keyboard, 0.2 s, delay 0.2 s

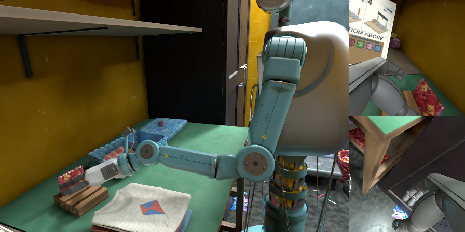R 472 525 1291, 32 94 -13, -87 34 36, 42, tips 15 18 124, 21 75 126, 4 75 125. L -291 373 620, -75 46 48, 54 0 84, 96, tips 15 12 123, 21 -106 124, 4 -106 125. Base. Camera 1258, -1 30 96, 100 5 0

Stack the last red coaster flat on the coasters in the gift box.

L> a13 f11 w9
